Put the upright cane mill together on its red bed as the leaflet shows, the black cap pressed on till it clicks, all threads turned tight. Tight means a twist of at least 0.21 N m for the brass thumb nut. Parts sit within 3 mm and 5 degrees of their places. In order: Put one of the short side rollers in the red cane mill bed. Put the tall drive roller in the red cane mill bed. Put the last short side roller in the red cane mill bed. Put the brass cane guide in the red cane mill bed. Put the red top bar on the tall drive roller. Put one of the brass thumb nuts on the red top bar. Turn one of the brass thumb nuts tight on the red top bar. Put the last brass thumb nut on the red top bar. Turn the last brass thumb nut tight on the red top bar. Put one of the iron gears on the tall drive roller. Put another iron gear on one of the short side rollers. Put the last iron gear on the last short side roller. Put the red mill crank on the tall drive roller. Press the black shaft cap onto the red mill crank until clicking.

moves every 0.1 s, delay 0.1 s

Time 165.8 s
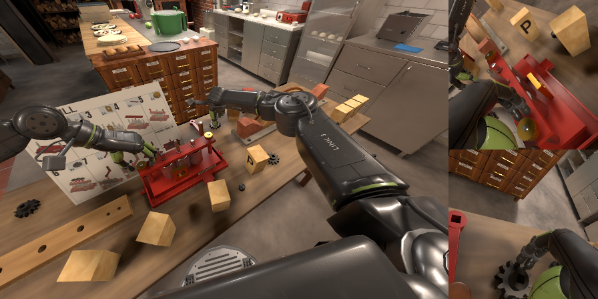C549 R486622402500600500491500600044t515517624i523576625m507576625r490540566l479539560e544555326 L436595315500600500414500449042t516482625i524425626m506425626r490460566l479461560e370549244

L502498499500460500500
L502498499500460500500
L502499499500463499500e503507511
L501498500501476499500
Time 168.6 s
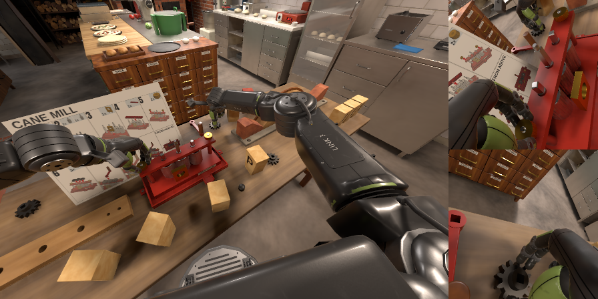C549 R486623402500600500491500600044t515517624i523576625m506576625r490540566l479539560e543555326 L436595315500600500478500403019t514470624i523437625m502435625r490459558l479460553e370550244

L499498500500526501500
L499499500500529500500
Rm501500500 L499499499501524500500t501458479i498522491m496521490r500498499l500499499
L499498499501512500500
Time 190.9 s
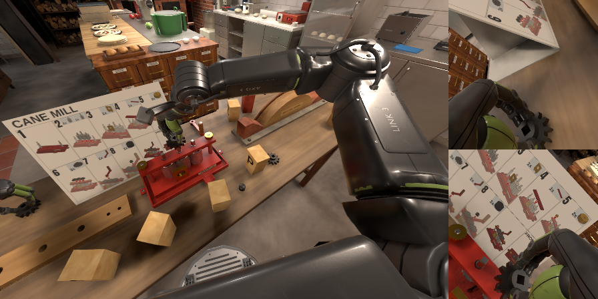C549 R460582333498600500421498561020t514528624i523563625m506564625r490543556l478542551e559529323 L336621294500600500436500423021t515472624i523435624m506436626r490457556l478459551e368559224

R503501502500498500500
R502500501
R501501500500501499500
R501502499500502499500
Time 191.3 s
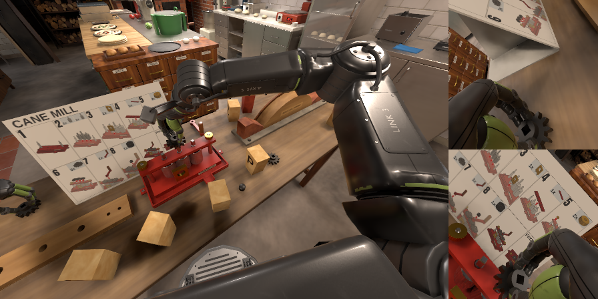C549 R460582333497600500419498559020t515528624i523563625m506563625r490543556l478542551e559530324 L336621294499600500436499423021t515472624i523435624m506436626r490457556l478459551e368559224

R501503499500502500500
hold
R502503499
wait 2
R502497499
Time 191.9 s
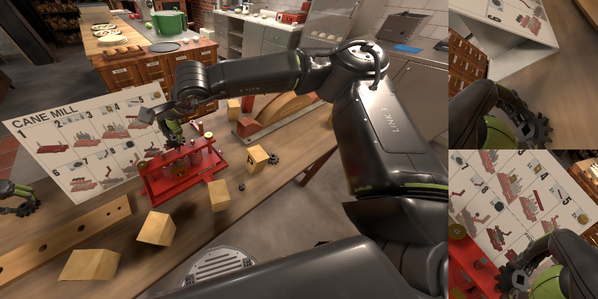C549 R460582333497600500420498561020t514528624i523563625m506563625r490543556l478542551e559530324 L336621294499600500436499423021t515472624i523435624m506436626r490457556l478459551e367559224

R502491499
R501486499
R501485499
R501490499
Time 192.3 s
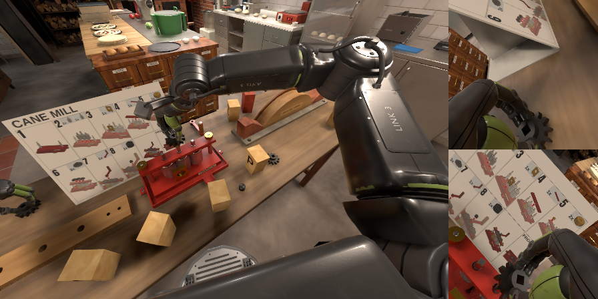C549 R460579333498600500420498561020t514528624i523563625m506563625r490543556l478542551e559528323 L336621294500600500436499423021t515472624i523435624m506436626r490457556l478459551e367559224

hold
hold
hold
R501500499500502500500
R501502499500504499500
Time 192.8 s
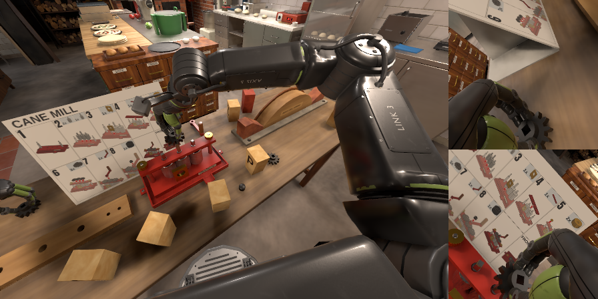C549 R460577333498600500421498561020t514528624i523563625m506563625r490543556l478542551e559527323 L336621294499600500436499423021t515472624i523435624m506436626r490457556l478459551e367559224

R501504499
R501505500
R501506500
R501506499
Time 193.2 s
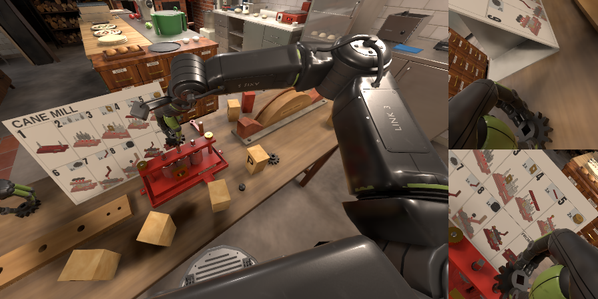C549 R460580333499600500423499563020t514528624i523563625m506563625r490543556l478542551e558528323 L336621294500600500436499423021t515472624i523435624m506436626r490457556l478459551e367559224

R501506498
R501505499
R501503499
hold
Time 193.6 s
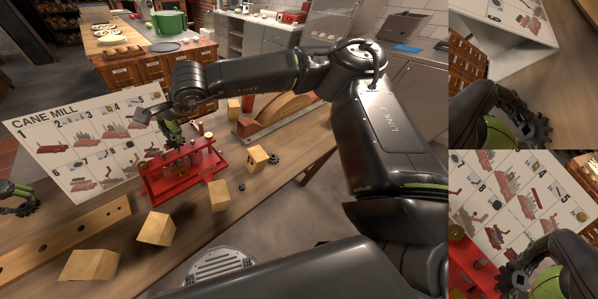C549 R460582333498600500423499563020t514528624i523563625m506563625r490543556l478542551e557529323 L336621294499600500436499423021t515472624i523435624m506436626r490457556l478459551e367559224

hold
R502500499
R502498499t502518495i499493498
R502499500500499500500
R502500501
R501500500500501500500
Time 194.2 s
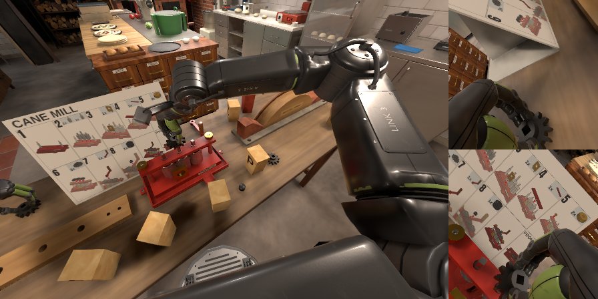C549 R460582333499600500422499563020t515528624i523563625m506563625r490543556l478542551e558529323 L336621294500600500436499423021t515472624i523435624m506436626r490457556l478459551e367559224

R500500499500502500500
R499500497500502500500e495496499
R500500496500502500500e496496499
R502500496e499499500
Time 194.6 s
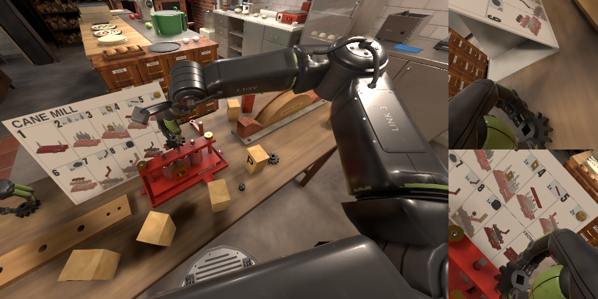C549 R459582333499600500424499565020t515528624i523563625m506563624r490543556l478542551e557528323 L336621294499600500436499423021t515472624i523435624m506437625r490457556l478459551e367559224

R504500497500499500500e502500500
R504500498500497500500
R504500500500496500500
R504500501499497500500
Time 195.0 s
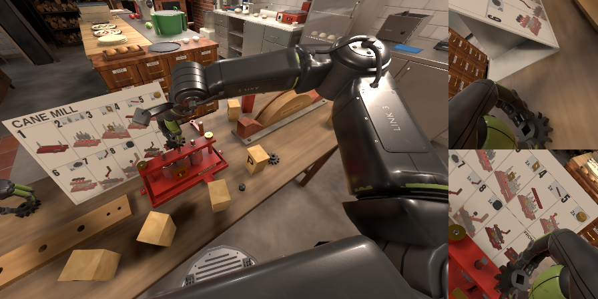C549 R460582332498600500422499563020t515528624i523564625m506563624r490543556l478542551e558528323 L336621294500600500436499423021t515472624i523435624m506436626r490457556l478459551e368559224

R503500502499498500500
R502500502500500500500 Lt500487497i500502499m500512495
R501501501
R501501499500502500500
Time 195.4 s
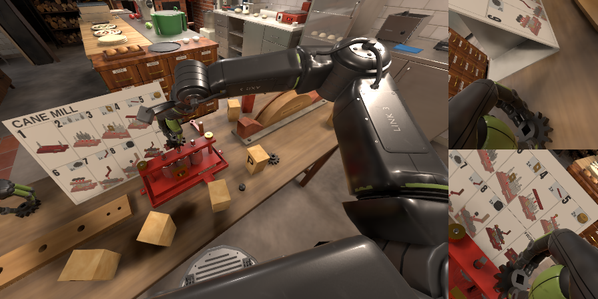C549 R460582333498600500421499562020t516528624i524564625m506563625r490543556l478542551e559529323 L336621294499600500436499423021t515472624i523435624m506437625r490457556l478459551e367559224

R501502498
R501503498500501499500
hold
hold
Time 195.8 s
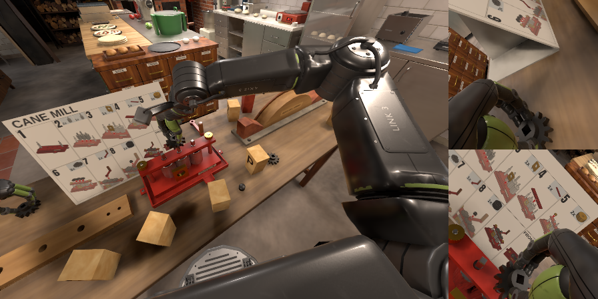C549 R460582333498600500422499563020t515528624i523564625m506563625r490543556l478542551e558528323 L336621294499600500436499423021t516472624i523435624m506437625r490457556l478459551e367559224

R502497499
R502491498
R501486498
R501484499
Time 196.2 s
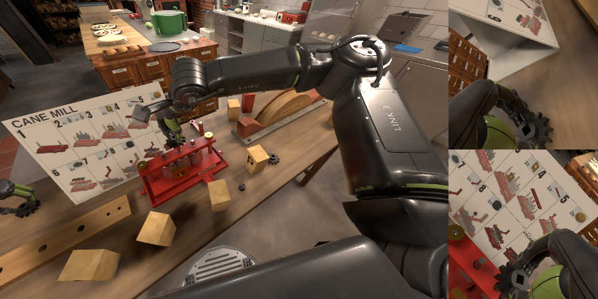C549 R460580332499600500422499563020t515528624i523564625m506563625r490543556l478542551e558528323 L336621294499600499436499423021t516472624i523435624m506437625r490457556l478459551e367559224

R501489499
hold
hold
R501500500499499501500
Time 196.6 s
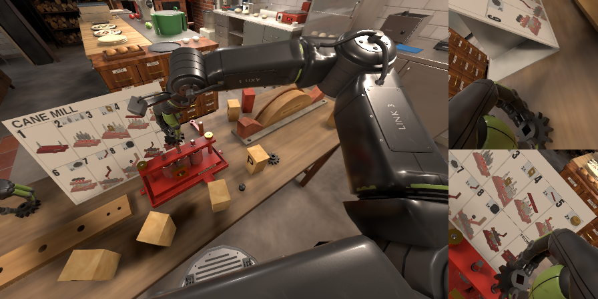C549 R460577332499600500422499563020t515528624i523564625m506563625r490543556l478542551e558526322 L336621294499600500436499423021t516472624i523435624m506437625r490457556l478459551e367559224

R501503501499497502500
R501505501
R501505500
R501505499
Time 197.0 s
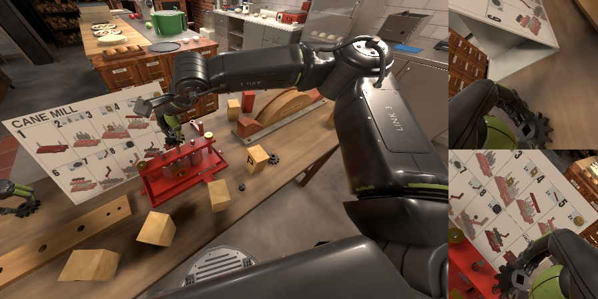C549 R460579333497600499421499561020t515528624i523564625m506563625r490543556l478542551e559528323 L336621294499600499436499423021t516472624i523435624m506437625r490457556l478459551e367559224

R501506499
R502506499
R502505499
hold
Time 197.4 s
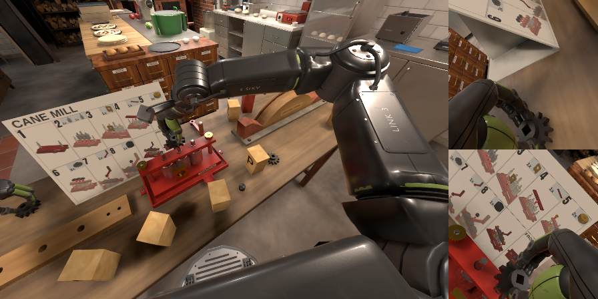C549 R460582333497600499421498561020t515528624i523564625m506563625r490543556l478542551e559529323 L336621294499600500436499423021t516472624i523435624m506437625r490457556l478459551e367559224

hold
hold
R502500499
R503497499
R502498500500499500500
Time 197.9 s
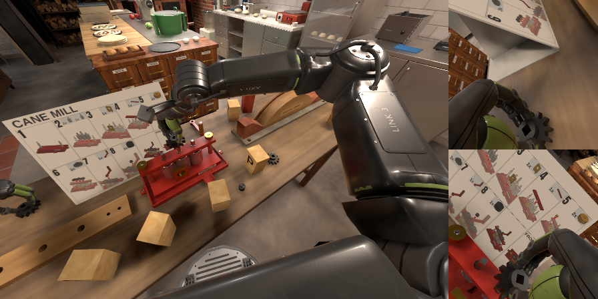C549 R460582333497600499421499561020t515528624i523564625m506563625r490543556l478542551e559529323 L336621294499600499436499423021t516472624i523435624m506437625r490457556l478459551e367559224

R501499501500498500500
R500500500500500500500t500517495m499490496
R499499499500503500500
R499499497
